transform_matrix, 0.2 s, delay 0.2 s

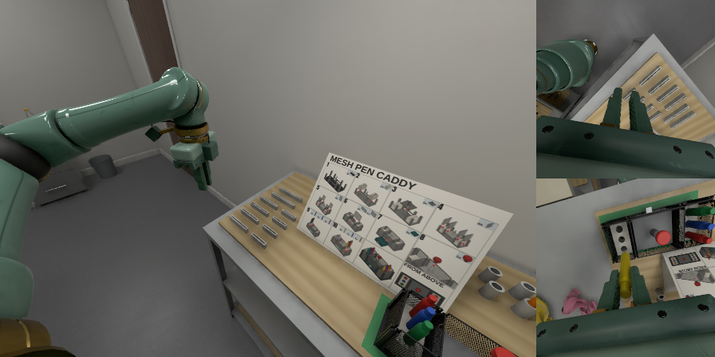R 346 -363 262, 1 0 -100, 35 94 0, 16. L 431 333 279, 0 0 -100, 98 18 0, 13. Base. Camera 150 35 546, 76 33 -56, 39 -92 0
right matrix: -0.937 0.348 0.014 0.346 0.348 0.938 -0.005 -0.363 -0.014 0.001 -1.000 0.262; gripper: 0.016
left matrix: -0.184 0.983 -0.002 0.431 0.983 0.184 0.002 0.333 0.003 -0.002 -1.000 0.279; gripper: 0.013
base: 0.000 0.000 0.000

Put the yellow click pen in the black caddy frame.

right matrix: -0.937 0.348 -0.001 0.307 0.348 0.937 -0.003 -0.354 0.000 -0.003 -1.000 0.236; gripper: 0.000
left matrix: -0.184 0.983 -0.002 0.431 0.983 0.184 0.003 0.333 0.004 -0.001 -1.000 0.279
